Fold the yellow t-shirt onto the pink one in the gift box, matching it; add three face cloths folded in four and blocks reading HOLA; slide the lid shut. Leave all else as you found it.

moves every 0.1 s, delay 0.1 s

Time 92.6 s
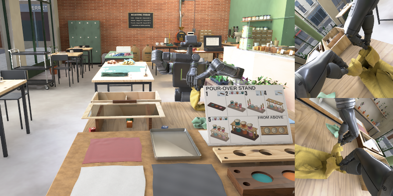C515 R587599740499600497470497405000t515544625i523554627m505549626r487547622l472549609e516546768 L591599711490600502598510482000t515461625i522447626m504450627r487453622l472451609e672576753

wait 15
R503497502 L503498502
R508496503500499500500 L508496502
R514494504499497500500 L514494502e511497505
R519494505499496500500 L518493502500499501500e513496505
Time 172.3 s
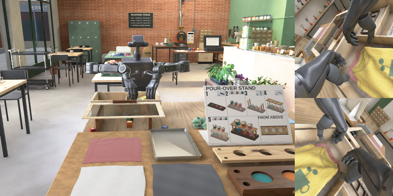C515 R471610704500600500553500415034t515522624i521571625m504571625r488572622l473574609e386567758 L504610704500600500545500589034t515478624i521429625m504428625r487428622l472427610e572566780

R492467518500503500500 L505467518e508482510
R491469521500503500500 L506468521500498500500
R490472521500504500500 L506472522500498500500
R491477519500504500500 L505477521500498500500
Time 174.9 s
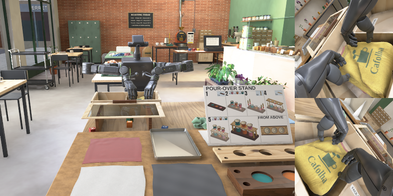C515 R469625725500600500554500416034t515522624i521571625m504571625r488572622l473574609e378571761 L499625725500600500546500589034t515478624i521429625m504429625r487428622l472426610e580569785

R500507501 L500507501
hold
hold
hold
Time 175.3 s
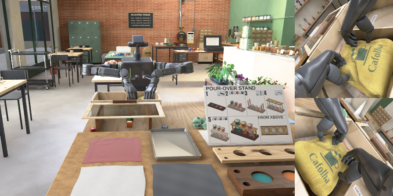C515 R469627725500600500554500416034t515522624i521571625m504571625r488572622l473574609e378572761 L499627725500600500546500589034t515478624i521429625m504429625r487428622l472426610e580570785

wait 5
R500500501 L500500501
hold
Ri500500501
R500500501 L500500501m500500501
hold
R499501501
Rm499500501 L500500501i500499500
hold
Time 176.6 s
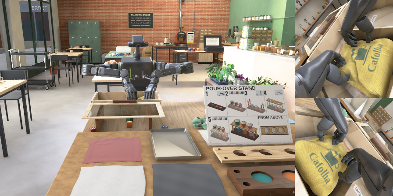C515 R469628725500600500554500416033t515523624i521571626m504571626r488572622l473574609e378572761 L499628725500600499546500589034t515478624i521429625m504429626r487428622l472426610e580570785

hold
Ri500501499 L500500501
Li500500501m499500500
hold
Rm501501500
hold
Rm501501499 Lm500499500
L500500500m501499499
R501500500 L500500499i500500499
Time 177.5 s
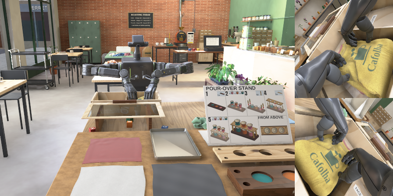C515 R469628725500600500554500416034t515523624i521572625m504572625r488572622l473574609e378572761 L499628725500600499546500589034t515478624i521429626m504429625r487428622l472426610e580571785

R501500498i500499500 L501500498
R502500497t500502500r500497500l500496500 L501500497
R502500496t501507499i500498500m500499500r500496500l500495500 L502500496t500501501m500498501
R502500496t501511498i500496500m500498500r500496500 L502500495t500496500i500502500m500500501r500505500l500505500
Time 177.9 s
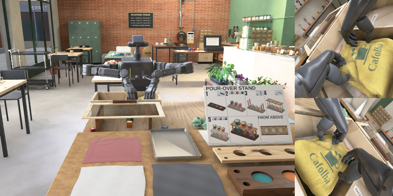C515 R470628724500600500554500416031t515524624i521570625m504571625r488569622l473571609e379573760 L500628724500600500547500589034t515478624i521429625m504429624r487428622l472426610e580571785

R501500495m500498500r500497500l500497500 L502500495t501490498i500505499m500501500
R501500495t500503500m500498500r500497500l500498500 L502500495t501487497i500507499m500503499r500505500
R502500495r500497500l500497500 L502500495t500492499i500504500m500502500r500503500l501503500
R502500495t500497501i500501500 L502500495t500499500i500501500
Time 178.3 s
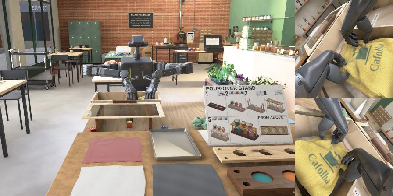C515 R471629721500600500554500416021t516531623i521566625m505568624r488565622l473567609e380573760 L501628722500600500546500589019t516467622i521435625m504432624r487434622l472432610e579571785

R502500495m500499501r500498500l500497500 L502500495t499503501r500503500l500503500
R501500496r500498500 L502500496m500501501l500503500
R501500497t500498501 L502500496t500503501i500500501m500500501
R501500498 Li500499501
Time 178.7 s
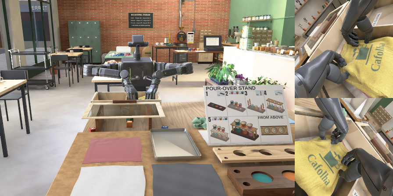C515 R471629720500600500554500416023t515529624i521566625m505566625r488563622l473565609e381573759 L502629720500600500546500589022t515471623i521435625m504433625r487437622l473435610e579572784

R501500498 L501500498t500502501r500501500
R500500499501500500500r500499500l500499500 Lr500502500l500501500
Li500499500m499500500
Ll500501500
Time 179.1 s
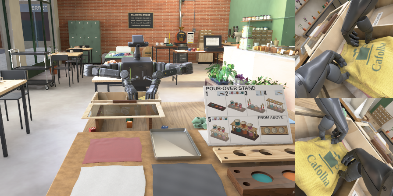C515 R471629719500600500554500416023t515528624i521566624m505566625r488562622l473564609e381573759 L502629719500600500546500589023t515472624i521435625m504433625r487438622l472436610e579572784

hold
Li500500501
hold
R500495501 L500495501501500500500
R500489501 L500489501t500499500r500501500l500501500
R500481501499501500500 L500481501m500501500
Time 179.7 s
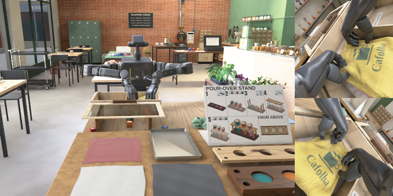C515 R471627719500600501554501416024t515528624i521567625m505566625r488562622l473564609e381572759 L502627719500600501546500589023t515472624i521436626m504433625r487439622l472437610e579571784

R500474501i500500501 L500475501
R499468502 L501469501500499500500r500501500l500501500
R498467502500501500500t500495500i500503500m499504500r500509500l500509500 L502467502t500501500i500498500m501500500r500495500l500496500
R497467502500502500500t500494500i500504500r500510500l500510500 L503467502500498500500t500506500i500493500m500495500r500490500l500489500
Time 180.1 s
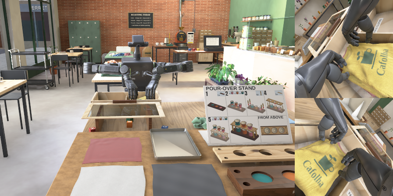C515 R471615719500600500552500415027t515526624i521568625m504569625r488566622l472568609e381567760 L502615719500600501546500589023t515472624i521435626m504434625r487437622l472436610e579567785

R495467502500503500500 L504467503500498500500e500484504
R492467502500504500500m500502500 L507467503500497500500r500493500e501482506
R490467503500504500500 L509468505500496500500
R488467503500505500500 L511468506500496500500
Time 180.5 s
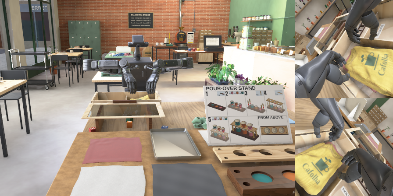C515 R468602720500600500548500412034t515522624i521571625m504572625r488572622l472574609e379561762 L505602721500600500541500591034t515477624i521429626m504429625r487429622l472427609e580560788

R486469504500506500500 L512469506500495500500l500499500
R486471504500507500500 L513470505500495500500
R486474504500506500500 L512474506500495500500
R488480503500505500500 L510479505500496500500
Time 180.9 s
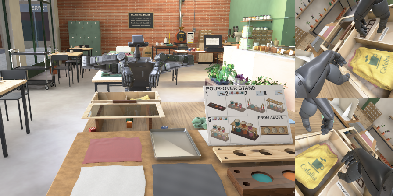C515 R463593721500600500541500409034t515522624i521571625m504572625r488572622l472574609e377556765 L509593722500600500536500593034t515478624i521429626m504429625r487428622l472426610e582556791

R491485502500504500500 L508485504500497499500
R495492502 L504491502500498499500
L502496502
hold
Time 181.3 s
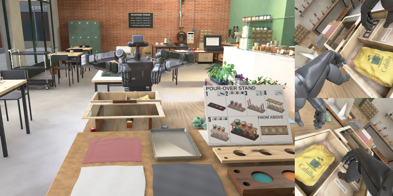C515 R460589721500600500538500407034t515522624i521571625m504572625r488572622l472574609e376555766 L512589723500600501533499594034t515478624i521429626m504429625r487428622l472426610e582554792

hold
L495501506t500496500i500505499m500504500r500505500l500504500
L490504512i500506500r500506500e499496501
Re501496501 L485508519t500496500m500504500r500506500l500505500
R500498501 L482511523t500496500i500504500m500504500r500505500l500505500
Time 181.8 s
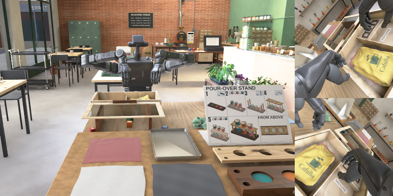C515 R460589721500600500538500407034t515522624i521571625m504572625r488572622l472574609e376555766 L509591727500600501533499594026t515474624i521434626m504433625r487434622l472430610e582553793

L480515526i500504500m500504500l500505500
L480519525500500501500t500496500m500504500
L482521522m501500500
L484521520t501486496i499508498m501503499
